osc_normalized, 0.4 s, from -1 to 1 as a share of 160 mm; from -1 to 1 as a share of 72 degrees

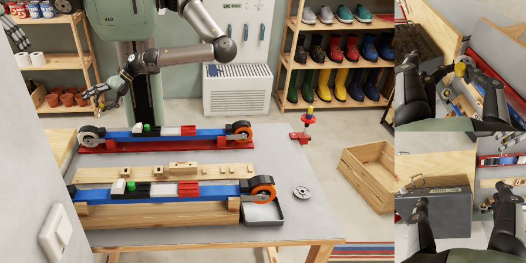R 503 -319 450, 0 0 -100, 0 100 0, 126, tips 0 -75 145, 23 74 147, 0 74 147, -23 74 147. L 381 -92 141, 36 -67 -65, -16 64 -75, 13, tips 0 17 143, 23 -78 145, 0 -15 145, -23 -78 145. Base. Camera 1441 266 768, -81 3 -59, 4 100 -2

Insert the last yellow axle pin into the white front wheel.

[-0.001, -0.006, -0.001, 0.000, 0.000, 0.000, -1.00, 0.000, 0.000, 0.000, 0.000, 0.000, 0.000, 0.000, 0.000, 0.000, 0.000, 0.000, 0.000, -0.166, -0.219, -0.411, 0.050, -0.110, -0.055, 0.99, 0.000, 0.000, 0.000, 0.000, 0.000, 0.000, 0.000, 0.000, 0.000, 0.000, 0.000, 0.000, 0.000, 0.000, 0.000]
